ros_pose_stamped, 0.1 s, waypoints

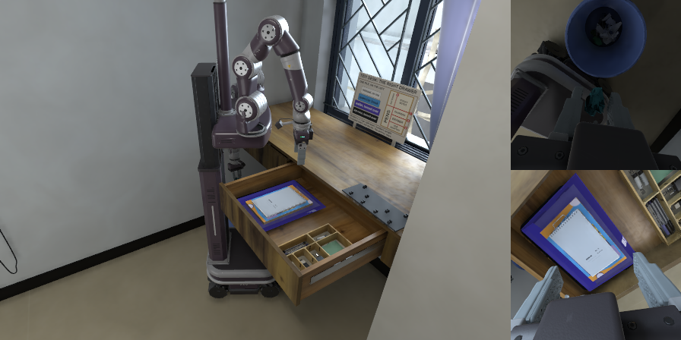R 254 -276 1066, 1 0 -100, 0 -100 0, 94. L -53 379 511, 6 -11 -99, 87 50 0, 34. Base. Camera 71 -1381 1696, 0 84 -54, 100 -1 -1
right_pose: {position: {x: 0.2542, y: -0.2758, z: 1.0655}, orientation: {x: 1.000, y: 0.000, z: 0.005, w: 0.002}}
right_gripper: {position: 0.0940}
left_pose: {position: {x: -0.0525, y: 0.3793, z: 0.5109}, orientation: {x: 0.501, y: 0.863, z: -0.033, w: 0.055}}
left_gripper: {position: 0.0342}
base: {forward: 0.0000, left: 0.0000, turn_left: 0.000}

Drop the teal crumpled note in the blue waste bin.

right_pose: {position: {x: 0.2548, y: -0.2756, z: 1.0655}, orientation: {x: 1.000, y: 0.000, z: -0.001, w: 0.000}}
left_pose: {position: {x: -0.0528, y: 0.3788, z: 0.5113}, orientation: {x: 0.501, y: 0.863, z: -0.032, w: 0.055}}
left_gripper: {position: 0.0521}
base: {forward: 0.0000, left: 0.0002, turn_left: 0.001}
